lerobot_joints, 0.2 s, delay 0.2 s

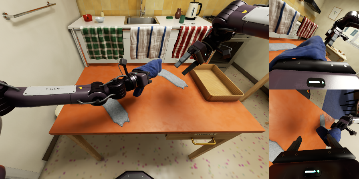R joints 129 33 -142 65 -63 84 -78, 559 -226 1063, -21 65 -73, -33 65 68, 90. L joints 88 40 -105 115 18 -22 -73, 554 -95 1062, 62 -78 0, -71 -56 43, 6. Torso joints 648. Base. Head 0 46. Camera 137 -1 1360, 69 0 -72, 0 -100 0
{"right_j1.pos": 129.1, "right_j2.pos": 32.9, "right_j3.pos": -142.0, "right_j4.pos": 64.7, "right_j5.pos": -62.5, "right_j6.pos": 83.5, "right_j7.pos": -78.0, "right_grip.pos": 82, "left_j1.pos": 88.4, "left_j2.pos": 39.9, "left_j3.pos": -105.5, "left_j4.pos": 114.6, "left_j5.pos": 17.8, "left_j6.pos": -21.9, "left_j7.pos": -73.0, "left_grip.pos": 5, "t1.pos": 647.5, "forward.pos": 0.0, "left.pos": 0.0, "turn_left.pos": 0.0, "pan.pos": 0.0, "tilt.pos": 45.9}

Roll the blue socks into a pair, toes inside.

{"right_j1.pos": 126.3, "right_j2.pos": 37.2, "right_j3.pos": -139.3, "right_j4.pos": 66.2, "right_j5.pos": -56.7, "right_j6.pos": 84.9, "right_j7.pos": -83.9, "right_grip.pos": 82, "left_j1.pos": 88.7, "left_j2.pos": 41.7, "left_j3.pos": -103.3, "left_j4.pos": 115.5, "left_j5.pos": 14.7, "left_j6.pos": -19.3, "left_j7.pos": -55.7, "left_grip.pos": 4, "t1.pos": 642.7, "forward.pos": 0.1, "left.pos": 0.1, "turn_left.pos": 0.0, "pan.pos": 0.0, "tilt.pos": 45.9}
